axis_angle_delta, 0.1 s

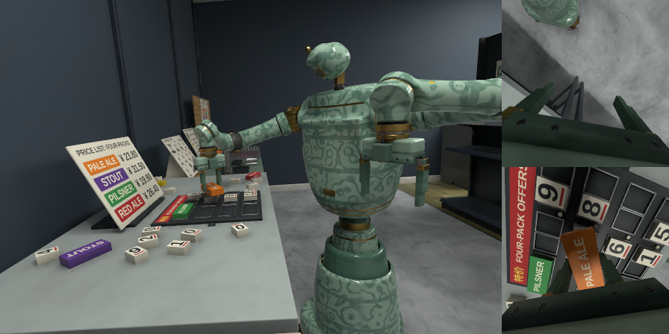R 530 -243 933, -1 -1 -100, -100 6 1, 49. L 402 387 1002, 0 -1 -100, 0 100 -1, 110. Base. Camera 968 714 1188, -54 -83 -18, -83 55 -7

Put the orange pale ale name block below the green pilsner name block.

right position: 3.8 4.3 -0.3; rotation: 0.01 -0.04 -1.00 17.5; gripper: 3.5
left position: 0.0 0.0 0.0; rotation: -1.00 -0.08 -0.05 0.1
base: 0.0 0.0 0.0
